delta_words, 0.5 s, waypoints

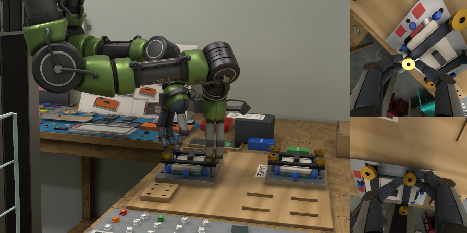R 95 348 1285, 0 100 0, 7 0 -100, 22, tips 0 -19 143, 12 21 146, -12 19 146. L 4 348 1385, -1 100 1, 51 1 -86, 24, tips 0 22 144, 12 -20 146, -12 -19 146. Base. Camera 411, 1 20 98, 100 -3 0

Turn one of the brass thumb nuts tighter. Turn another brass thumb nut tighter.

R right 0 ccw 33 close 14t500511496i500489497m500490497 L right 2 up 2 near 1 tipnear 1 ccw 13 tipright 1 close 1t500502501i500504500m500499501 B500500500
